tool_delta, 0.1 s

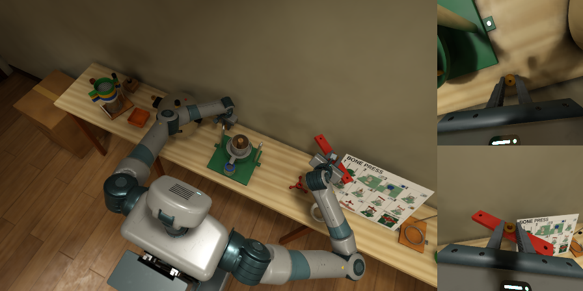R 565 1044 493, 61 50 62, 71 0 -70, 31. L 113 1395 846, 7 99 9, -81 0 58, 27. Base. Camera 1411, 4 89 45, 100 -5 0

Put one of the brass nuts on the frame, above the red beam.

R501500499500500500490 L496500464500500500473
